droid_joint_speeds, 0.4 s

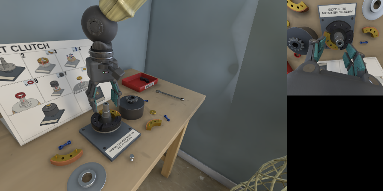R joints 130 2 -8 87 6 -43 56, 841 -319 117, 0 -1 -100, 92 38 0, 63. Torso joints 668. Camera 804 76 375, -20 -84 -50, -98 18 10

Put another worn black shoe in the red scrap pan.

[-0.05, 0.20, 0.32, -0.13, -0.52, -0.08, -1.15, 0.43, 0.000]
